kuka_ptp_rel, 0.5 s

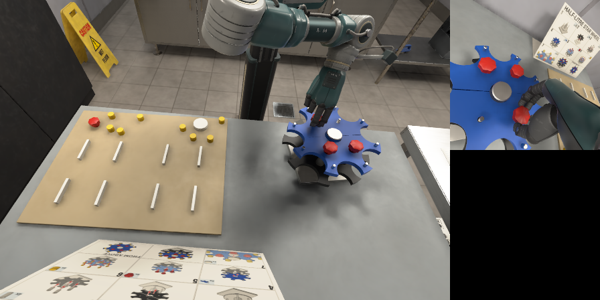R joints 85 20 -105 122 56 -104 140, 410 5 157, -6 5 -100, 81 -58 -8, 29, tips 15 22 125, 25 66 126, 6 67 125, -10 43 56, -22 42 51. Torso joints 822. Base. Camera 808 -357 611, -58 13 -81, 17 98 4

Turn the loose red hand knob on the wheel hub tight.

PTP_REL {A1 8.23, A2 13.04, A3 -10.02, A4 6.64, A5 -12.80, A6 35.99, A7 -47.86}
GRIP(40.9)
SET_thumb({thumb_x 0.2, thumb_y -5.5, thumb_z -0.5})
SET_index({index_x -0.7, index_y 6.9, index_z 0.2})
SET_middle({middle_x 0.0, middle_y 6.0, middle_z 0.2})
SET_ring({ring_x 0.1, ring_y -1.2, ring_z 4.1})
SET_little({little_x -0.6, little_y -1.2, little_z 2.3})
